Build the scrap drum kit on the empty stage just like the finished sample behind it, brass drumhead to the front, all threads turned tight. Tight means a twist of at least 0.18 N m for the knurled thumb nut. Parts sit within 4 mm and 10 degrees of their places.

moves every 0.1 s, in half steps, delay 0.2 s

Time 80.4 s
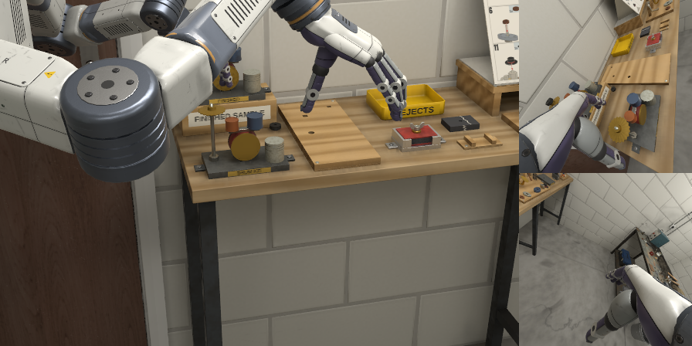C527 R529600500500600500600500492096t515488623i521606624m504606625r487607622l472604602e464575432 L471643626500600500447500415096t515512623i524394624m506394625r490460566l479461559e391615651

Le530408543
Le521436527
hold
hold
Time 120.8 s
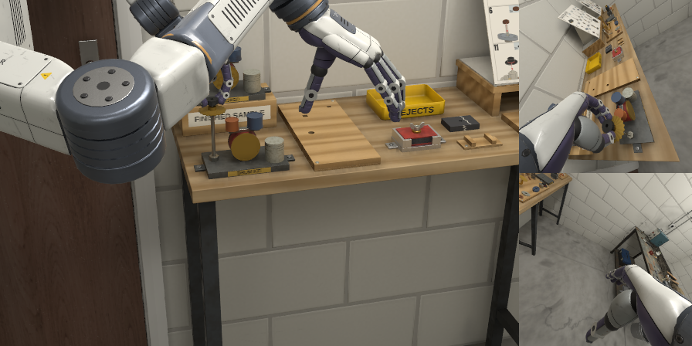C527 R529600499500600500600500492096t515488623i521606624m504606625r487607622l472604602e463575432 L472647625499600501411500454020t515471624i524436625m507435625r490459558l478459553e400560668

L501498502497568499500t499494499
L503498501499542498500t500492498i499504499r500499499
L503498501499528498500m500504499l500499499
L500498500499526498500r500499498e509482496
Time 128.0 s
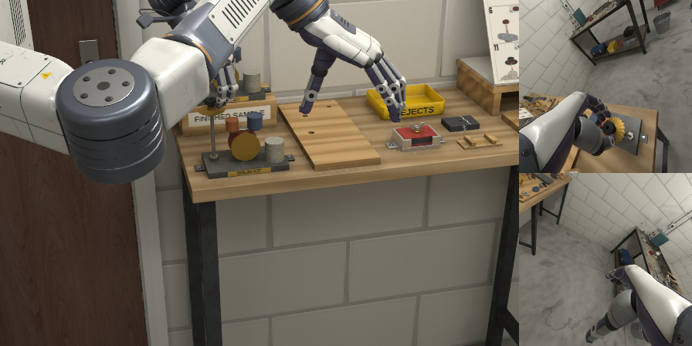C527 R529600499500600500600500492096t515488623i521606624m504606625r487607622l472604602e463575432 L472647625500600500412500548032t515476624i523429625m507430625r490460566l479461559e407534661

L500500500500388500500
L500500500500388500500
L501500502503388501500
L503500501503390501500
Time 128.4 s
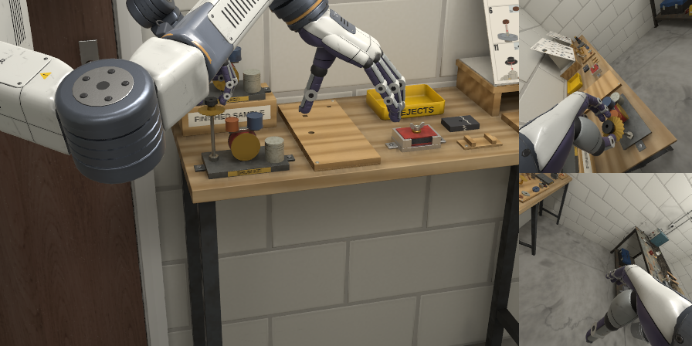C527 R529600499500600500600500492096t515488623i521606624m504606625r487607622l472604602e463575432 L472647625500600499404500473032t515476624i523429625m507430625r490460566l479461559e404545665

L502500499501388502500
L503500501501388502500
L503502501501398502500
L503502498501422502500e554562473
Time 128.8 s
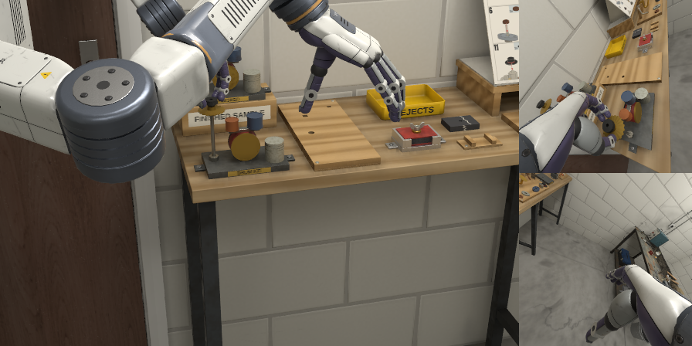C527 R529600499500600500600500492096t515488623i521606624m504606625r487607622l472604602e463575432 L471647625501600499441500419032t515476624i523429625m507430625r490460566l479461559e410573667

L502500499501444502500e555500484
L502498503503454501500e551468494
L501500502501458502500e544466494
L501500502500460500500e534474493
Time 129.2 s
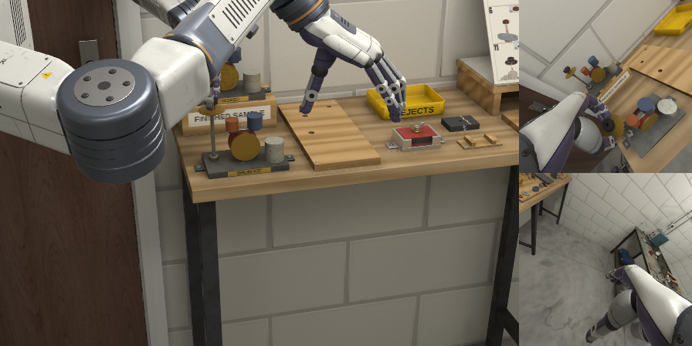C527 R529600499500600500600500492096t515488623i521606624m504606625r487607622l472604602e463575432 L472647624500600499504499400032t515476624i523429625m507430625r490460566l479461559e421587662

L501500502500474500500
hold
hold
L500500500500500500500
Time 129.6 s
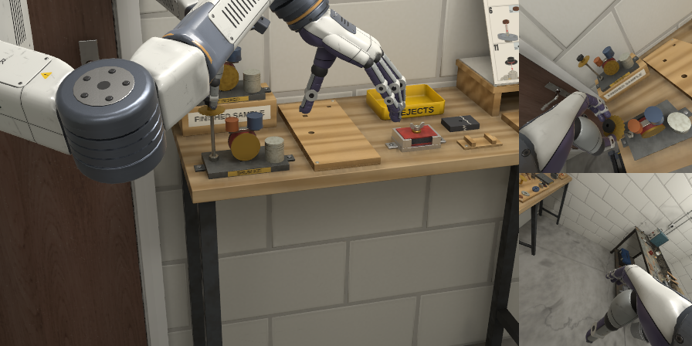C527 R529600499500600500600500492096t515488623i521606624m504606625r487607622l472604602e463575432 L472647625500600500529500404032t515476624i523429625m507430625r490460566l479461559e427582661

hold
Lt500495500i500504500m500505500
hold
Li500504500m500505500
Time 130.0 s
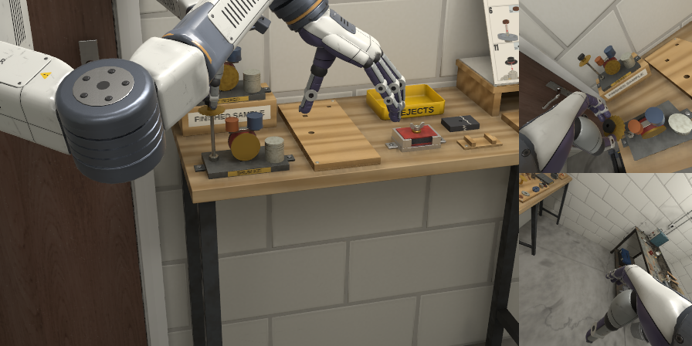C527 R529600499500600500600500492096t515488623i521606624m504606625r487607622l472604602e463575432 L472647625500600500530500405032t515476624i523430625m507430625r490460566l479461559e427583661

Lt500497500i500504500m500503500
Lt501495499m500503499r500500499
Lt501486496i500506498m499507497r500500497l500500498
Lt502480493i499508497m499509496l501500497
Lt501484495r500500497
